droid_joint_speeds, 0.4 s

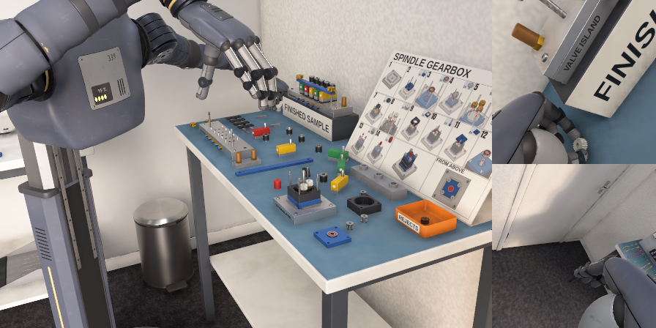R joints 100 43 -67 103 -108 97 -126, 559 -183 384, 0 0 -100, 100 0 0, 96, tips 15 -12 123, 21 106 124, 4 106 125, -13 107 122, -28 104 102. L joints 128 119 -124 39 93 -38 -46, 83 910 16, -17 20 -96, -76 -65 0, 4, tips 15 -34 125, 15 -63 125, 7 -43 74, -10 -40 67, -22 -39 60. Torso joints 744. Base. Camera 939 -806 575, -47 80 -38, 87 49 -5

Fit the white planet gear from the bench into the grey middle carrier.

[0.00, 0.00, 0.00, 0.00, 0.00, 0.00, 0.00, 0.00, 0.000, 0.000, 0.000, 0.000, 0.000, 0.000, 0.000, 0.000, 0.000, 0.000, 0.000, 0.000, 0.000, 0.000, 0.000, -0.09, 0.00, 0.07, 0.06, -0.01, -0.02, 0.06, 1.00, 0.002, -0.005, -0.005, 0.003, 0.007, -0.003, 0.000, 0.000, -0.008, 0.000, 0.000, -0.011, 0.002, 0.001, -0.008, 0.000, 0.000, 0.000, 0.000]
